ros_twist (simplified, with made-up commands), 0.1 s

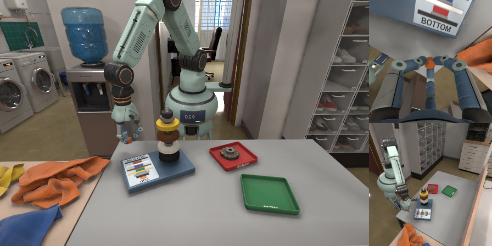R 406 -273 78, 1 0 -100, 19 -98 1, 17, tips 0 -17 146, 13 8 146, -15 8 146. Base. Camera 1043 -61 480, -89 1 -46, 1 100 0

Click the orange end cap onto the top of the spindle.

twist: {linear: {x: 0.032, y: 0.073, z: 0.137}, angular: {x: -0.01, y: -0.02, z: 0.68}}
gripper: {position: 0.002}
thumb: {thumb_x: 0.000, thumb_y: 0.000, thumb_z: 0.000}
index: {index_x: 0.000, index_y: 0.000, index_z: 0.000}
middle: {middle_x: 0.000, middle_y: 0.000, middle_z: 0.000}
cmd_vel: {linear: {x: 0.000, y: 0.000}, angular: {z: 0.00}}
